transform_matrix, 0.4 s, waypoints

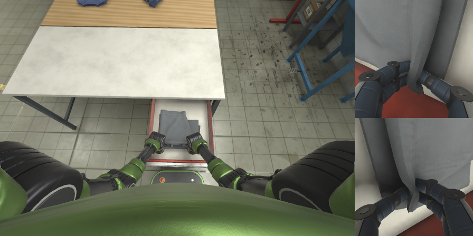R 381 -96 687, 50 -1 -87, 87 -3 50, 4, tips 0 -13 144, 12 7 146, -12 8 147. L 385 110 688, 50 -1 -87, -87 2 -50, 1, tips 0 9 142, 12 -10 145, -12 -9 145. Base. Head 0 66. Camera 92 0 1755, 41 0 -91, 0 -100 0
right matrix: 0.028 0.867 0.497 0.381 1.000 -0.026 -0.011 -0.096 0.003 0.497 -0.868 0.687; gripper: 0.004; thumb: 0.000 -0.013 0.144; index: 0.012 0.007 0.146; middle: -0.012 0.008 0.147
left matrix: -0.023 -0.868 0.496 0.385 -1.000 0.019 -0.012 0.110 0.001 -0.496 -0.868 0.688; gripper: 0.001; thumb: 0.000 0.009 0.142; index: 0.012 -0.010 0.145; middle: -0.012 -0.009 0.145
base: 0.000 0.000 0.000
head: 0.001 1.151

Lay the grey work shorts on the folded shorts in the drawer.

right matrix: 0.018 0.896 0.443 0.370 1.000 -0.017 -0.006 -0.093 0.002 0.443 -0.896 0.688; gripper: 0.000; thumb: 0.000 0.015 0.127; index: 0.012 -0.017 0.133; middle: -0.012 -0.018 0.132
left matrix: -0.022 -0.896 0.444 0.374 -1.000 0.019 -0.012 0.114 0.003 -0.444 -0.896 0.689; gripper: 0.000; thumb: 0.000 -0.014 0.128; index: 0.012 0.011 0.135; middle: -0.012 0.013 0.134
head: 0.003 1.151
